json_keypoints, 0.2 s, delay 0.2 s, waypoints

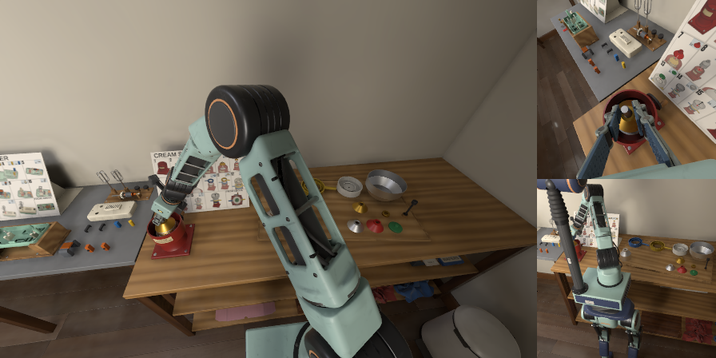R 485 478 170, 22 54 -81, 93 -38 0, 27. Base. Camera 3 126 761, 74 -8 -67, -11 -99 0
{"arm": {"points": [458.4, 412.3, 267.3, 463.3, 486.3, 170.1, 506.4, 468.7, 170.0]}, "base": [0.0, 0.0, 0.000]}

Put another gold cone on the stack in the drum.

{"arm": {"points": [457.9, 412.4, 268.5, 456.6, 488.5, 171.0, 512.0, 466.0, 171.1]}, "base": [-0.6, -0.3, 0.000]}
